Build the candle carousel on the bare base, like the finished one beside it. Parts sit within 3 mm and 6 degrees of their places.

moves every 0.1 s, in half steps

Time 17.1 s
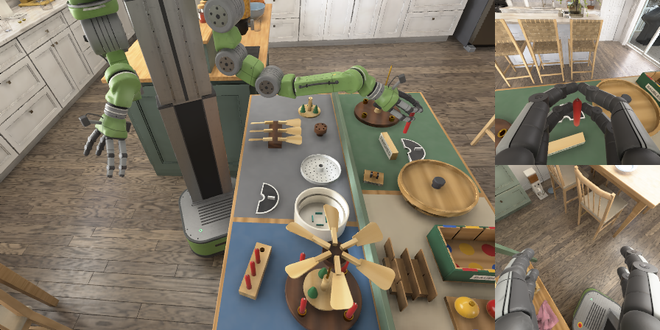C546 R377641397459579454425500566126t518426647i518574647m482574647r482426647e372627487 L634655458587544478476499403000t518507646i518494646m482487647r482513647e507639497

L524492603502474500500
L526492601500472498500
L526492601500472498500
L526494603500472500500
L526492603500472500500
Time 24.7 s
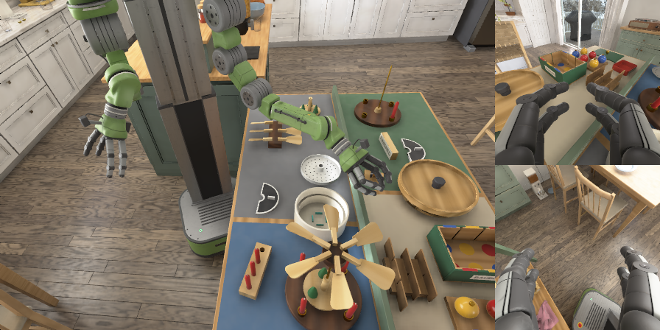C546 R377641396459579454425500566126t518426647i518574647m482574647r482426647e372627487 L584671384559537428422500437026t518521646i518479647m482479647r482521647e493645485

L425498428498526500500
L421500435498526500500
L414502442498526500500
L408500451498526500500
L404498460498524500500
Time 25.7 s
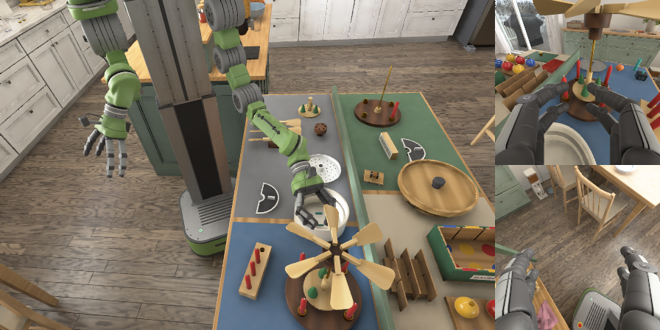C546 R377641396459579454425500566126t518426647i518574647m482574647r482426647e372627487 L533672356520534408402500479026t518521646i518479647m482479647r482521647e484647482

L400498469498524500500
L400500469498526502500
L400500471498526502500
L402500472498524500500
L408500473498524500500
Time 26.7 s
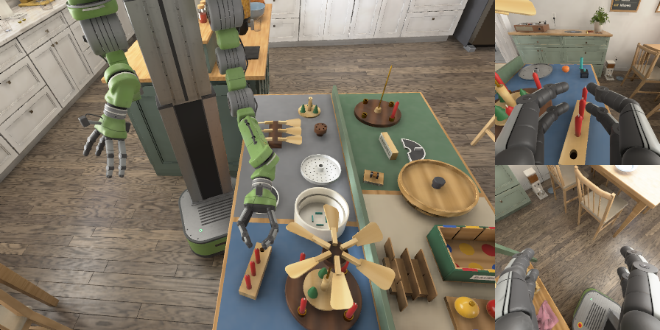C546 R376641396459579454425500566126t518426647i518574647m482574647r482426647e372627487 L490672343488531406401500513026t518521646i518479647m482479647r482521647e479647476

L496498501500502500500
hold
hold
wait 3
L501500504
hold
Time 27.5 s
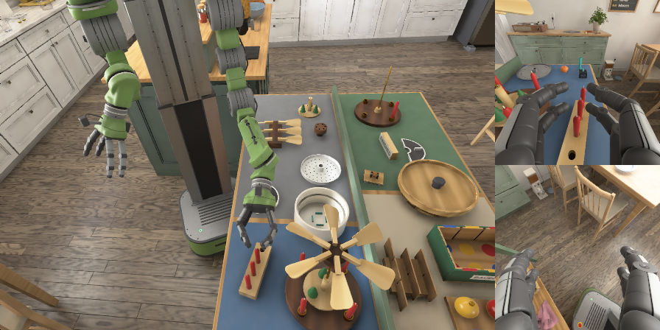C546 R376641396459579454425500566126t518426647i518574647m482574647r482426647e372627487 L490672343487531406401500514026t518521646i518479647m482479647r482521647e479647476

hold
hold
L500516502
L499534504
L501542504
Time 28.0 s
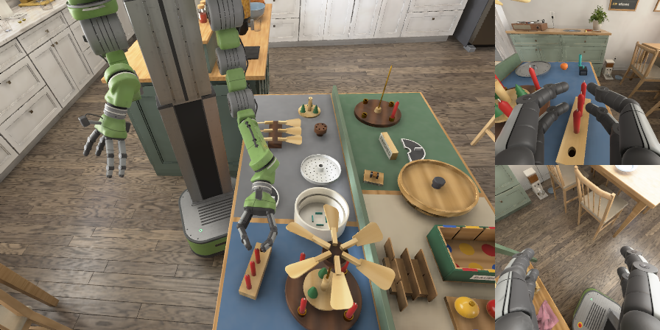C546 R376641396459579454425500566126t518426647i518574647m482574647r482426647e372627487 L490677343487531406401500514026t518521646i518479647m482479647r482521647e479648476

L501540504
L500532502
L499522504
L500512502
L500508502
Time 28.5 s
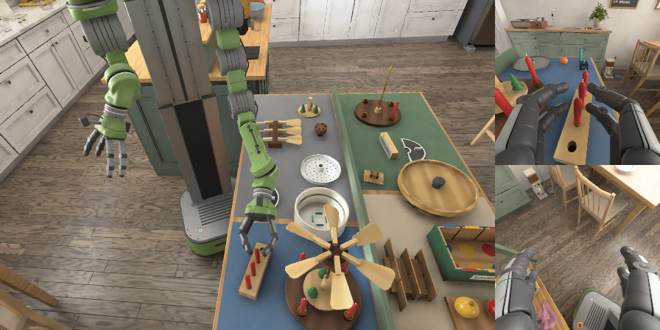C546 R376641396459579454425500566126t518426647i518574647m482574647r482426647e372627487 L490684343487531406401500514026t518521646i518479647m482479647r482521647e479650475

hold
L500500502
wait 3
Lt500496500i500505500m500506500r500495500
hold
Lt500496500i500505500m500506500r500495500
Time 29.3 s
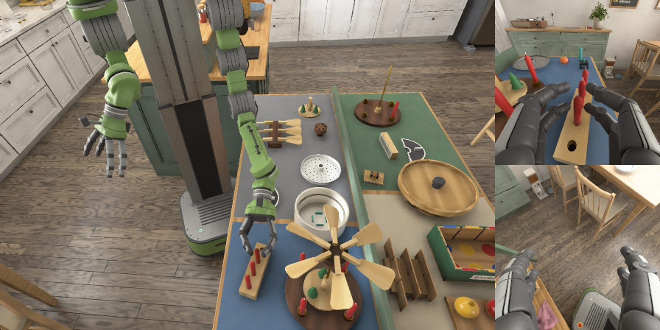C546 R376641396459579454425500566126t518426647i518574647m482574647r482426647e372627487 L490685343487531406401500514020t518518646i518482647m482483647r482518647e479650475

Lt500496500i500505500m500506500r500495500
Lt500496500i500505500m500506500r500495500
Lt500496500i500505500m500506500r500495500
Lt500496500i500505500m500501499r500499500
Lt500496500i500505500
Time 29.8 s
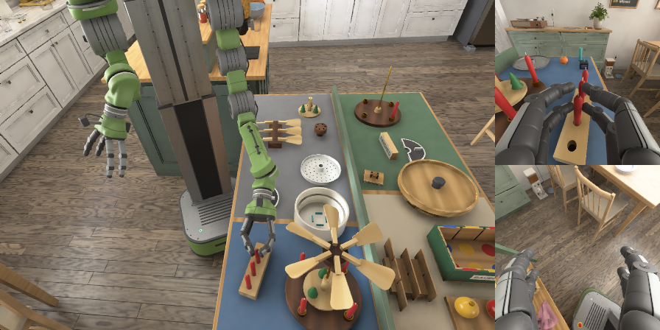C546 R376641396459579454425500566126t518426647i518574647m482574647r482426647e372627487 L490685343487531406401500514007t518512646i518489647m482487648r482514648e479650475

Lt500496500i500505500
Lt500496500i500505500
Lt500496500i500504500
Li500501500r500498499
Lt500497498i500506497m500506498r500492497
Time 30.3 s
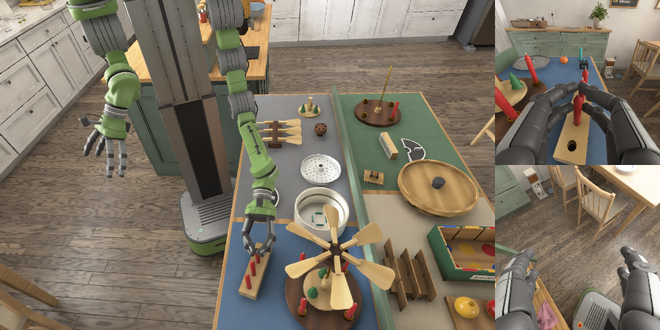C546 R376641396459579454425500566126t518426647i518574647m482574647r482426647e372627487 L490685343487531406401500514000t518507647i518493647m482487647r482515647e479650475

Lt500498498i500505497r500493497
hold
Lr500494498
hold
L500488502
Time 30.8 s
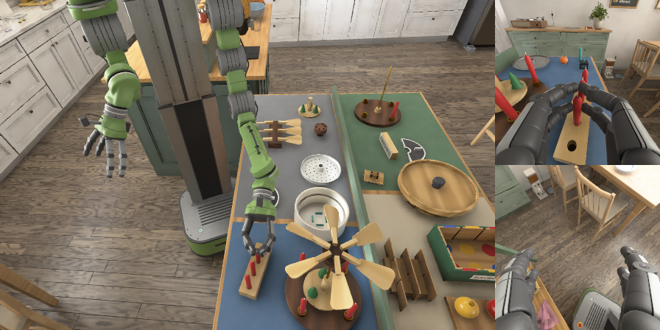C546 R376641396459579454425500566126t518426647i518574647m482574647r482426647e372627487 L490685343487531406401500514000t518508646i518495646m482487647r482513646e479650475

L500468502
L500448502
L499434504
L513428507500498500500
L540428514500494500500
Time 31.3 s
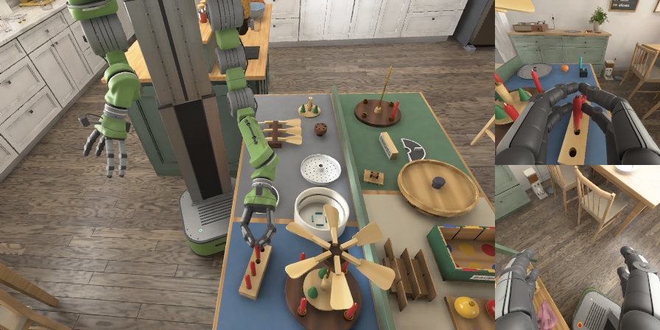C546 R376641396459579454425500567126t518426647i518574647m482574647r482426647e372627487 L491671344487531406401500513000t518508646i518495646m482487647r482513646e479647477

L567442524500488500500
L590468531498484500500
L600484533498482500500
L601490533500482500500
L600488533500482500500
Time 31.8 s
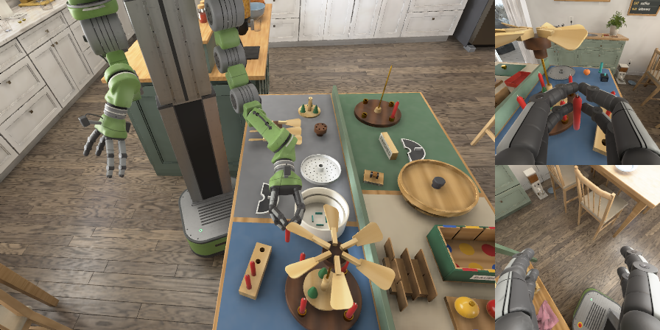C546 R377641396459579454425500566126t518426647i518574647m482574647r482426647e372627487 L515662351501531405400500499000t518508646i518495646m482487647r482513646e483646481

L600488533500482500500
L599490535500482500500
L599490535500480500500
L600488533500480500500
L600488533500480500500
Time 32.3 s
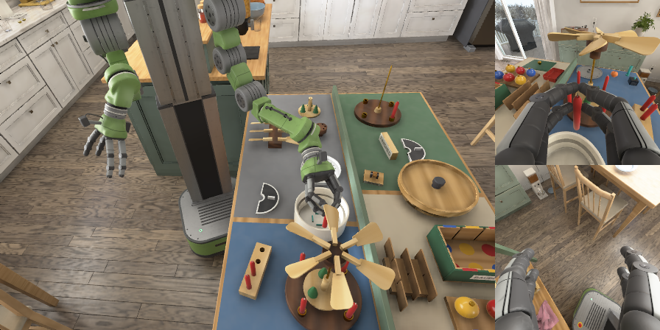C546 R377641396459579454425500566126t518426647i518574647m482574647r482426647e372627487 L543659360517531406402500482000t518508646i518495646m482487647r482513646e489645482

L600490533500480498500
L599488535500482498500t500498499
L598488538500482500500
L595488544500480500500
L587488552500480500500
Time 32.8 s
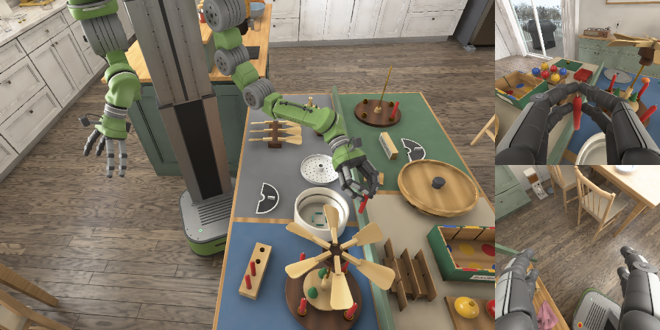C546 R377641396459579454425500566126t518426647i518574647m482574647r482426647e372627487 L571657371533531411406500465000t518508646i518495646m482487647r482513646e497642482

L583488564500482500500
L575488570500482498500
L572488576500480498500
L568490579500482500500
L568488579500482500500
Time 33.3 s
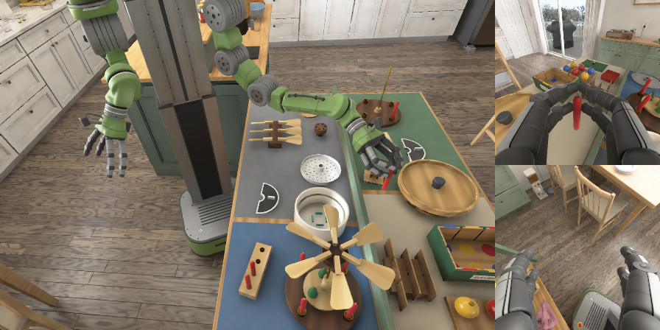C546 R377641396459579454425500566126t518426647i518574647m482574647r482426647e372627487 L593654390547531418413500450000t518508646i518495646m482487647r482513646e501642487

L568488579500482500500
L567488581500482500500
L567488581500482500500
L568490579500482498500
L568488579500482498500
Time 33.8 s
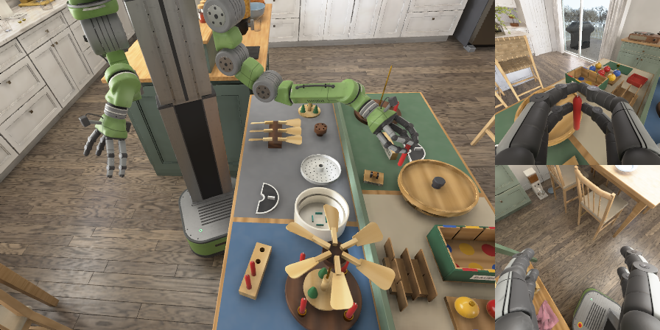C546 R377641396459579454425500566126t518426647i518574647m482574647r482426647e372627487 L613652413560531427423500436000t518508646i518495646m482487647r482513646e506641492

L568488579500482500500
L553490562500486500500
L523494529
Lt500498499
L496496501
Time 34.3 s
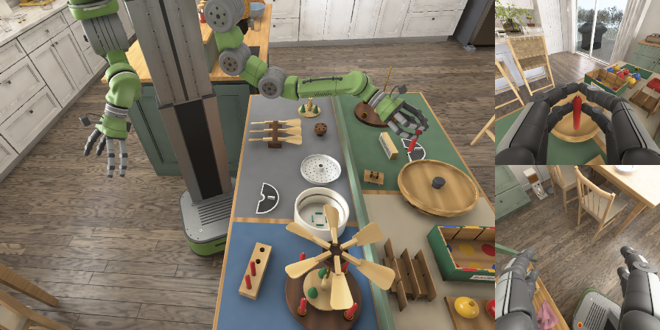C546 R377641397459579454425500566126t518426647i518574647m482574647r482426647e372627487 L624650425567531432429500430000t518508646i518495646m482487647r482513646e510639495

L496496501500498500500
hold
hold
L503498507
L527494536500492500500
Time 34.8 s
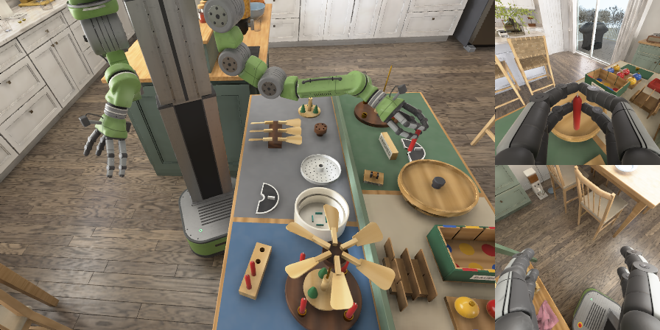C546 R377641396459579454425500566126t518426647i518574647m482574647r482426647e372627487 L624650426567531433430500429000t518508646i518495646m482487647r482513646e510639495

L552490568500486500500
L558488585500484500500
L553488592500482500500
L541488598500482500500
L531486600500482498500
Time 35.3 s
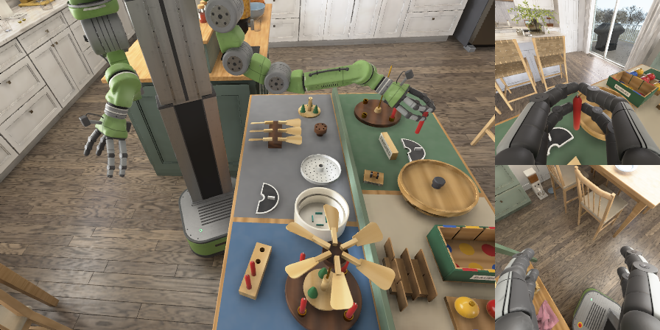C546 R377641397459579454425500566126t518426647i518574647m482574647r482426647e372627487 L639648449577531444441500419000t518508646i518495646m482487647r482513646e515637500

L522486600500482498500
L518488604500482500500
L515490605502482500500
L517490606502482500500
L518488604500482500500
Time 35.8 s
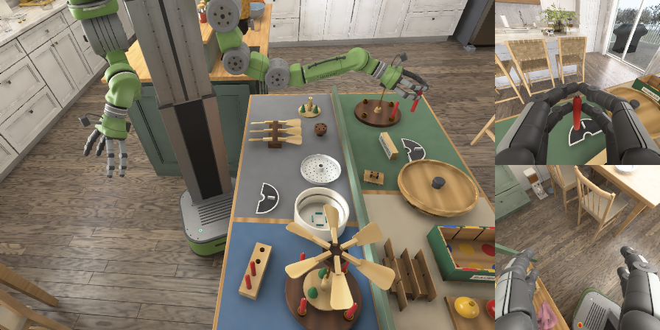C546 R377641396459579454425500566126t518426647i518574647m482574647r482426647e372627487 L645645478585531457455500411000t518508646i518495646m482487647r482513646e515636507

L518488604500484500500
L518488604500484500500
L518488604500482500500
L517488606500482498500
L517486606500482498500
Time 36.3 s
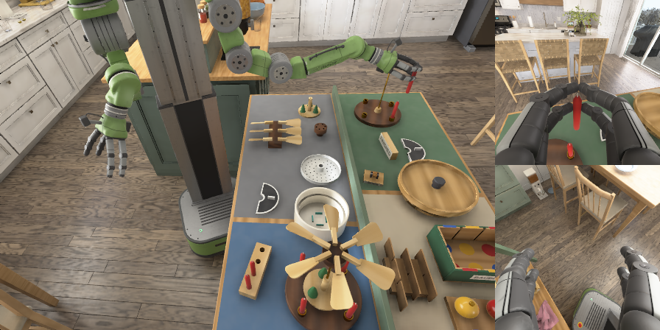C546 R377641397459579454425500566126t518426647i518574647m482574647r482426647e372627487 L650643507591531471469500405000t518508646i518495646m482487647r482513646e518634515

L517490606500482500500
L516492601500482500500
L515502595500484500500
L514514582500486500500
L507538557500490500500
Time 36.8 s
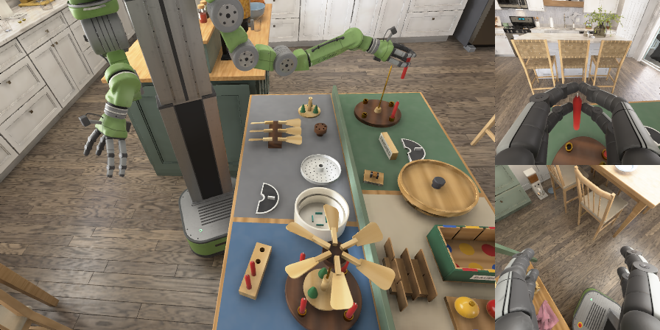C546 R377641397459579454425500566126t518426647i518574647m482574647r482426647e372627487 L655643534594531485484500401000t518508646i518495646m482487647r482513646e522631523

L503558527
L500568510
L498572502502498500500
L496570499
L496568497
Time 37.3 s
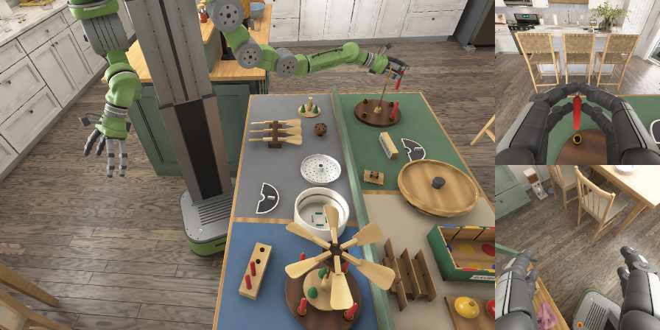C546 R377641397459579454425500566126t518426647i518574647m482574647r482426647e372627487 L656662538594531487486501401000t518508646i518495646m482487647r482513646e523635525

L496562499
L498554502
L498536502
L498518500
L496508499
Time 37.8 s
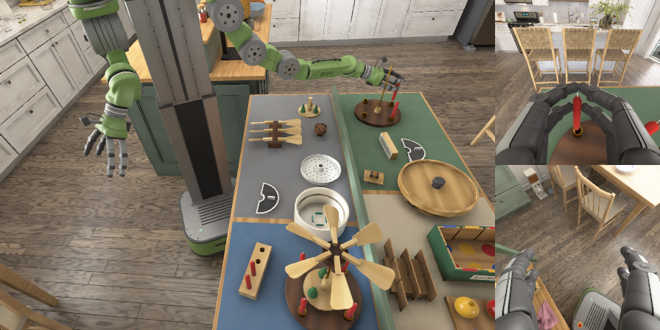C546 R377641397459579454425500566126t518426647i518574647m482574647r482426647e372627487 L656675538594531487486501401000t518508646i518495646m482487647r482513646e525637525

L496502499
hold
hold
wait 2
L498496498
hold
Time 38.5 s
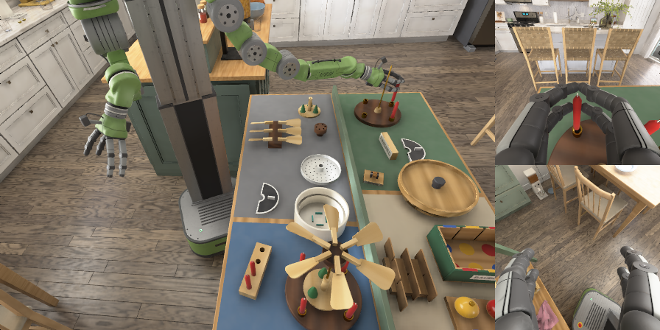C546 R377641397459579454425500566126t518426647i518574647m482574647r482426647e372627487 L656675538594531487486501401000t518508646i518495646m482487647r482513646e525637525

hold
L496498499
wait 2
L496506497
L496514497500500502500
L496518497
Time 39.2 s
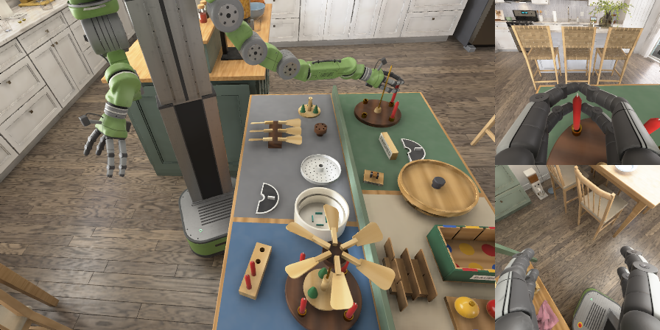C546 R377641397459579454425500566126t518426647i518574647m482574647r482426647e372627487 L656677537594532487486500401000t518508646i518495646m482487647r482513646e525637525

L496518497
L498518498
L496518497
L496512497
L496508497
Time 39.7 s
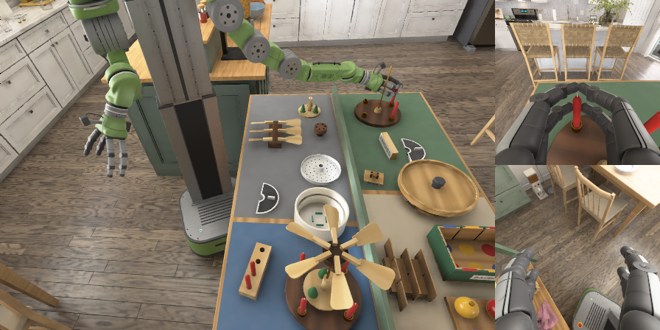C546 R377641397459579454425500566126t518426647i518574647m482574647r482426647e372627487 L656682537594532486486500401000t518508646i518495646m482487647r482513646e527636525

L496504497
L496502497
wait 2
L496500497r500495498
Lt500501500i500499500m500503499r500498499
Lt500508501i500491501m500497500r500504500
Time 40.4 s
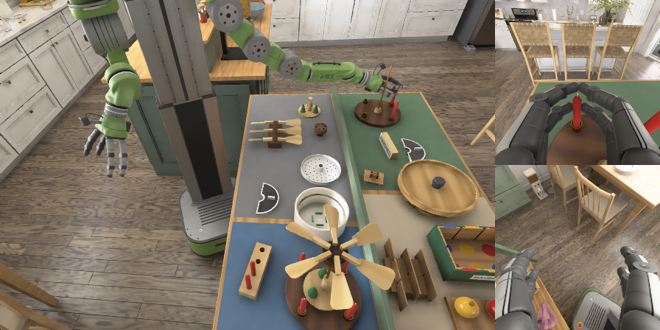C546 R377641397459579454425500566126t518426647i518574647m482574647r482426647e372627487 L656682537594532486486500401000t518509646i518494646m482486647r482513647e527636526

Lt500512501i500485501m500493500r500508500
Lt500511500m500493499r500508500
Lt500506500m500495500r500508500
Lr500506500
Lr500505500
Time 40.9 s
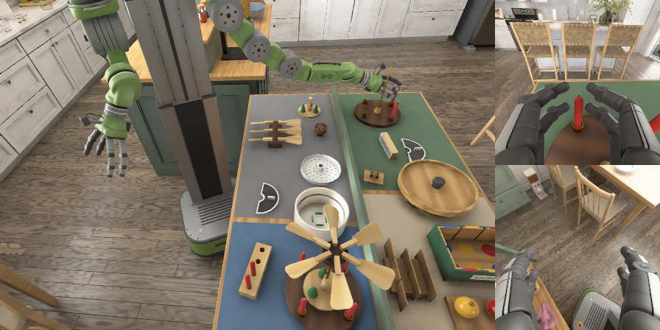C546 R377641397459579454425500566126t518426647i518574647m482574647r482426647e372627487 L656682537594532486486500401025t518521647i518480647m482479647r482521646e527636526

L496494497
L492474500
L485450501
L484426501r500501501
L484408499r500500501e475502493
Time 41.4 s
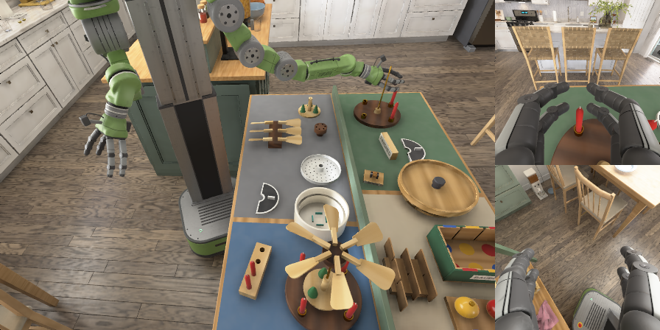C546 R377641397459579454425500566126t518426647i518574647m482574647r482426647e372627487 L654670537594532487486500401025t518521647i518480647m482479647r482523647e522638524

L488396500e484498497
L494394499r500499500
L495394495
L490398488500502500500
L469426463500510500500
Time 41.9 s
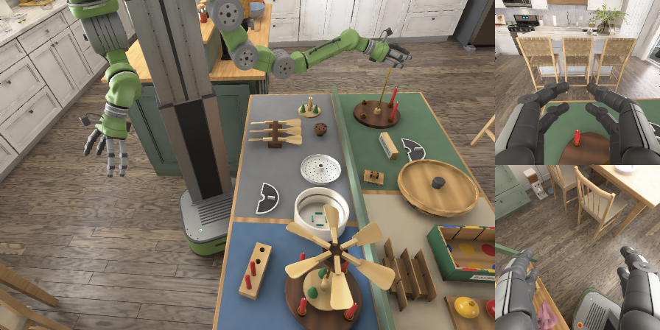C546 R377641397459579454425500566126t518426647i518574647m482574647r482426647e372627487 L651643535594532485484501401025t518521647i518480647m482479647r482521647e520635523

L445458440500516502500
L431484427500518502500
L429498420500520500500r500499500
L431506419502520500500
L432508421502520502500
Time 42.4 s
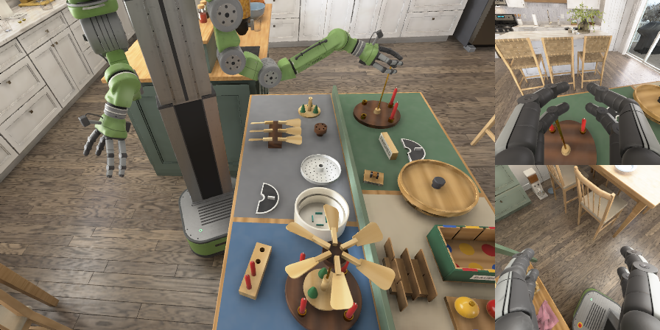C546 R377641397459579454425500567126t518426647i518574647m482574647r482426647e372627487 L633640514589534471468502405025t518521647i518480647m482479647r482521647e506641517

L431508419500522502500
L430508421500522502500
L430508421500520502500
L429506418500520502500
L429506418500522502500
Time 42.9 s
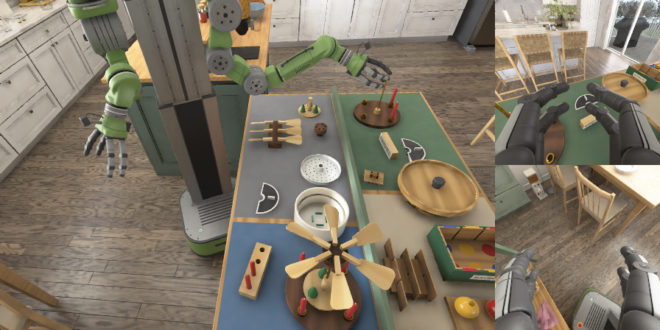C546 R377641397459579454425500567126t518426647i518574647m482574647r482426647e372627487 L615642492582536456452501412025t518521647i518480647m482479647r482521647e492645512

L429508418500522502500
L431508419500522502500
L430508421500522502500
L433508419500524500500
L433512419500524500500
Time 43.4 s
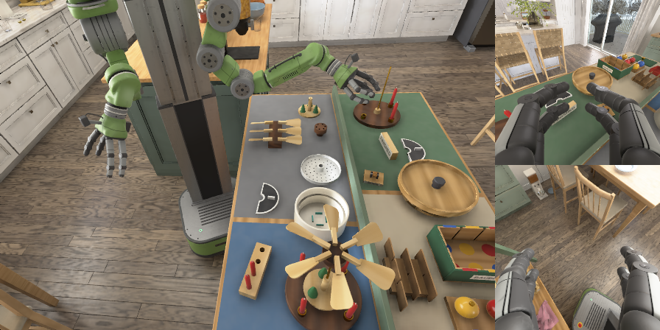C546 R377641397459579454425500567126t518426647i518574647m482574647r482426647e372627487 L596645469571537441436501423025t518521647i518480647m482479647r482521647e480647509

L433516419500524502500
L435518417500526502500
L437520418500528500500
L437522420498528500500
L437522420498528502500
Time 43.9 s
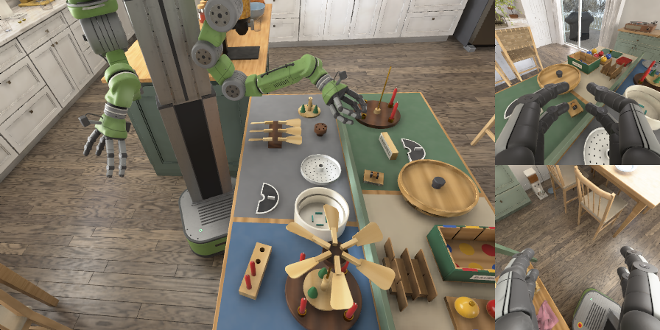C546 R377641396459579454425500566126t518426647i518574647m482574647r482426647e372627487 L578650446555538426420501441025t518521647i518480647m482479647r482521647e472648509

L439520418500528500500
L437520418500528500500
L439520420500528502500
L439520418500528500500
L437520418500528500500
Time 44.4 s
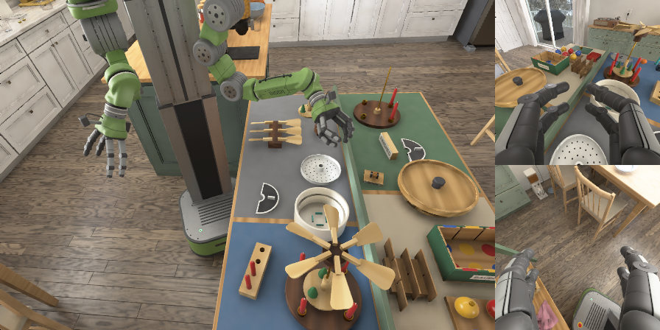C546 R377641396459579454425500566126t518426647i518574647m482574647r482426647e372627487 L561655422535539415407501463025t518521647i518480647m482479647r482521647e471648509

L437520420500526500500
L437518420500524502500
L437516420500524502500
L434516421500522500500
L434514421500518500500
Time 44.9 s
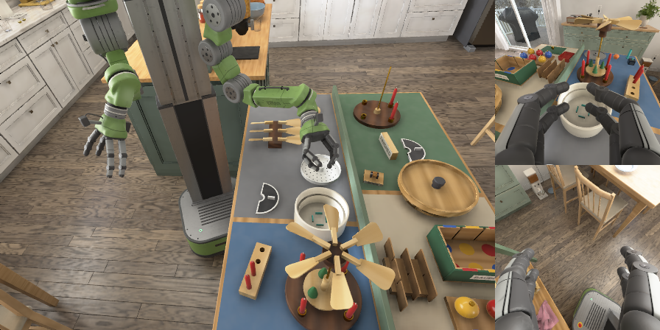C546 R377641396459579454425500566126t518426647i518574647m482574647r482426647e372627487 L543661400516539409401501483025t518521647i518480647m482479647r482521647e475649506

L432514421500518500500
L432514423502518500500
L432512421502518500500
L432512421500516500500
L432514423500516500500
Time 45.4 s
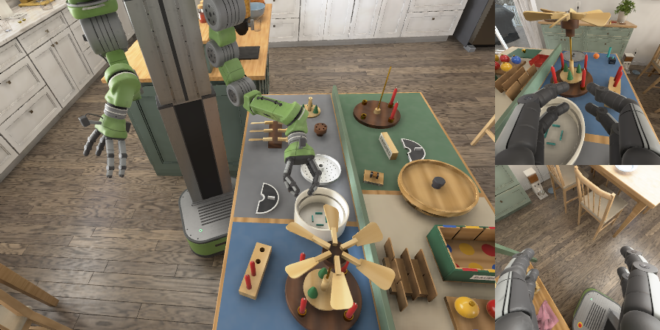C546 R377641396459579454425500566126t518426647i518574647m482574647r482426647e372627487 L524665378501541409400501499025t518521647i518480647m482479647r482521647e479649498

L432512423502518500500
L432512421502518500500
L432514421502516500500
L432512421502516500500
L432512423502516500500
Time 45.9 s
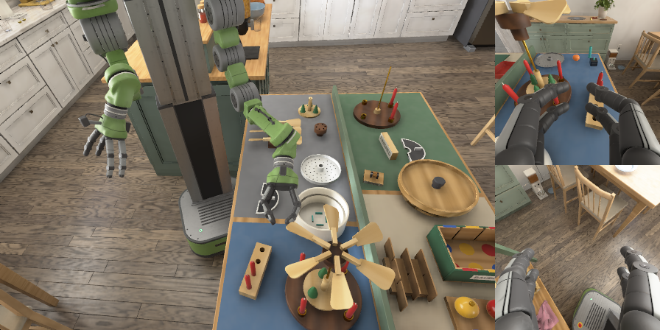C546 R377641396459579454425500566126t518426647i518574647m482574647r482426647e372627487 L506668355487543411401500515025t518521647i518480647m482479647r482521647e482646484

L432510423500516500500
L434512423500516500500
L438512426502516500500
L447508438502514498500
L462504456500510500500
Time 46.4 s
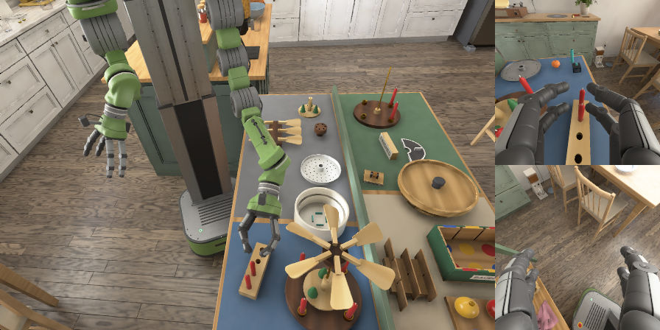C546 R376641396459579454425500566126t518426647i518574647m482574647r482426647e372627487 L489672336474544414404500529025t518521647i518480647m482479647r482521647e483640465

L477502473500506500500
L488500487
L495498497
L498500500
hold
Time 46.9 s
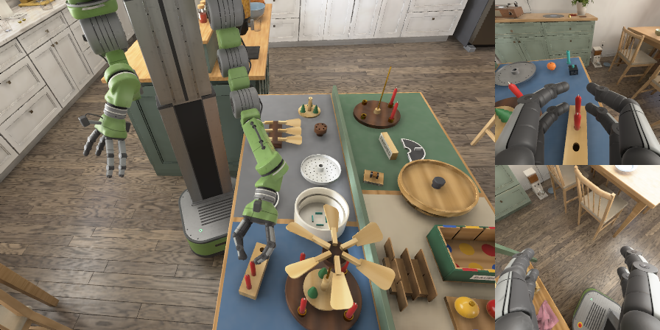C546 R376641396459579454425500566126t518426647i518574647m482574647r482426647e372627487 L486672332473544414405500530025t518521647i518480647m482479647r482521647e483638461

hold
L500498502
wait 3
L499498504
L499500506
hold
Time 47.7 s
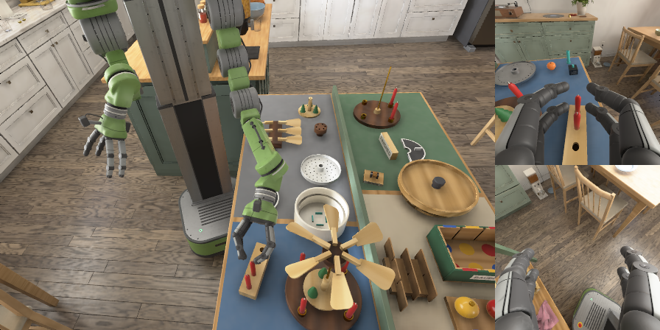C546 R376641396459579454425500566126t518426647i518574647m482574647r482426647e372627487 L486673333473544414405500530025t518521647i518480647m482479647r482521647e483638461

hold
hold
L499516504500502500500
L499534504
L502540502
L502538502
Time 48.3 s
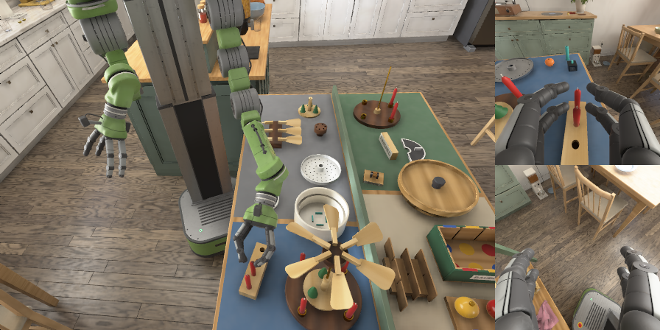C546 R376641396459579454425500566126t518426647i518574647m482574647r482426647e372627487 L486679333472544415405500531025t518521647i518480647m482479647r482521647e484639460

L499532504
L500520502
L499512504
L499506504
L500502502
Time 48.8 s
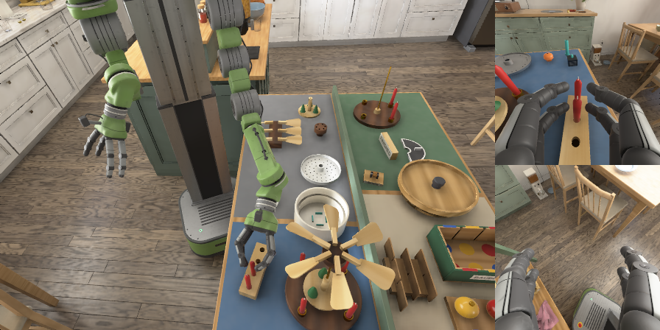C546 R376641396459579454425500566126t518426647i518574647m482574647r482426647e372627487 L486685333472544415405500531025t518521647i518480647m482479647r482521647e484639460

hold
L500500502
hold
hold
hold
Lt500495500i500506500m500505500r500494500
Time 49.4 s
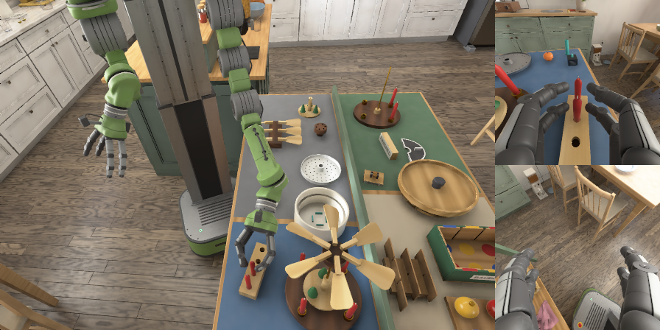C546 R376641396459579454425500566126t518426647i518574647m482574647r482426647e372627487 L486685333472544415405500531025t518521647i518480647m482479647r482521647e484639459

hold
Lt500495500i500506500m500505500r500494500
Lt500495500i500507500m500505500r500494500
Lt500495500i500506500m500505500r500494500
Lt500495500i500507500m500505500r500494500
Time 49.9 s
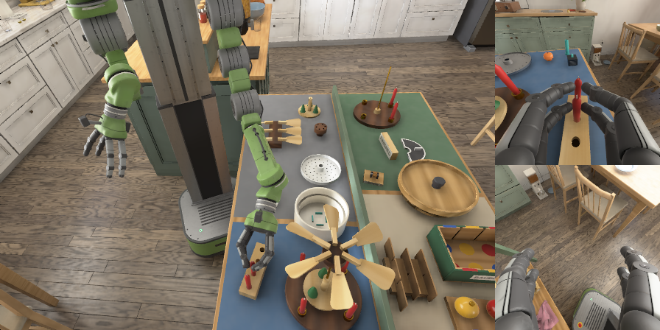C546 R376641396459579454425500566126t518426647i518574647m482574647r482426647e372627487 L486685333472544415405500531006t518512647i518489647m482485647r482513648e484639459

Lt500495500i500507499m500501499r500499499
Lt500495500
Lt500495500
Lt500499499i500503499m500504499r500495498
Lt500496497i500508496m500509497r500489496
